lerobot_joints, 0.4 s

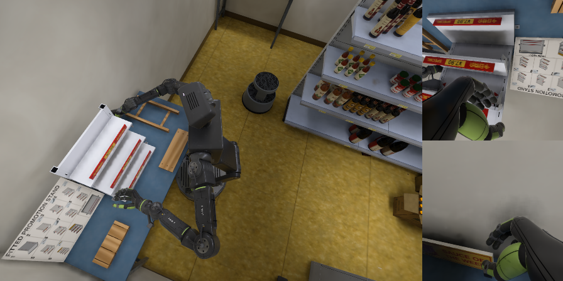R joints 44 41 -56 76 35 -31 80, 649 -225 134, 31 55 -77, 90 -43 6, 26, tips 14 26 125, 24 67 125, 6 67 125, -10 40 66, -21 39 60. L joints 47 100 -71 132 -33 -14 -20, 461 340 356, 98 4 19, -17 67 72, 36, tips 15 -21 124, 21 -72 125, 4 -72 125, -12 -73 121, -27 -74 109. Torso joints 452. Base. Camera 69 458 1394, -8 -40 -91, -100 4 8
{"right_j1.pos": 44.4, "right_j2.pos": 41.0, "right_j3.pos": -56.3, "right_j4.pos": 76.1, "right_j5.pos": 35.0, "right_j6.pos": -31.0, "right_j7.pos": 79.6, "right_grip.pos": 27, "right_thumb_x.pos": 14.5, "right_thumb_y.pos": 26.2, "right_thumb_z.pos": 124.6, "right_index_x.pos": 23.7, "right_index_y.pos": 67.0, "right_index_z.pos": 125.3, "right_middle_x.pos": 6.3, "right_middle_y.pos": 67.5, "right_middle_z.pos": 125.4, "right_ring_x.pos": -9.9, "right_ring_y.pos": 40.1, "right_ring_z.pos": 65.9, "right_little_x.pos": -21.4, "right_little_y.pos": 38.7, "right_little_z.pos": 59.7, "left_j1.pos": 47.1, "left_j2.pos": 99.5, "left_j3.pos": -71.3, "left_j4.pos": 132.3, "left_j5.pos": -33.1, "left_j6.pos": -13.6, "left_j7.pos": -20.3, "left_grip.pos": 38, "left_thumb_x.pos": 14.9, "left_thumb_y.pos": -20.9, "left_thumb_z.pos": 124.1, "left_index_x.pos": 20.8, "left_index_y.pos": -72.3, "left_index_z.pos": 125.5, "left_middle_x.pos": 4.0, "left_middle_y.pos": -72.2, "left_middle_z.pos": 125.4, "left_ring_x.pos": -12.3, "left_ring_y.pos": -72.9, "left_ring_z.pos": 121.3, "left_little_x.pos": -27.0, "left_little_y.pos": -74.5, "left_little_z.pos": 108.8, "t1.pos": 452.3, "forward.pos": 0.0, "left.pos": 0.0, "turn_left.pos": 0.0}

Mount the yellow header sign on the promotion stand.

{"right_j1.pos": 44.6, "right_j2.pos": 40.1, "right_j3.pos": -56.4, "right_j4.pos": 75.0, "right_j5.pos": 34.6, "right_j6.pos": -30.9, "right_j7.pos": 79.4, "right_grip.pos": 27, "right_thumb_x.pos": 14.6, "right_thumb_y.pos": 26.1, "right_thumb_z.pos": 124.6, "right_index_x.pos": 23.7, "right_index_y.pos": 67.1, "right_index_z.pos": 125.3, "right_middle_x.pos": 6.3, "right_middle_y.pos": 67.1, "right_middle_z.pos": 125.4, "right_ring_x.pos": -10.0, "right_ring_y.pos": 39.9, "right_ring_z.pos": 66.2, "right_little_x.pos": -20.7, "right_little_y.pos": 38.8, "right_little_z.pos": 59.8, "left_j1.pos": 47.1, "left_j2.pos": 99.5, "left_j3.pos": -71.3, "left_j4.pos": 132.3, "left_j5.pos": -33.1, "left_j6.pos": -13.6, "left_j7.pos": -20.3, "left_grip.pos": 38, "left_thumb_x.pos": 15.0, "left_thumb_y.pos": -21.0, "left_thumb_z.pos": 124.1, "left_index_x.pos": 20.8, "left_index_y.pos": -72.7, "left_index_z.pos": 125.6, "left_middle_x.pos": 4.0, "left_middle_y.pos": -72.2, "left_middle_z.pos": 125.3, "left_ring_x.pos": -12.6, "left_ring_y.pos": -72.7, "left_ring_z.pos": 121.1, "left_little_x.pos": -26.9, "left_little_y.pos": -73.8, "left_little_z.pos": 108.8, "t1.pos": 452.3, "forward.pos": 0.0, "left.pos": 0.2, "turn_left.pos": 0.0}
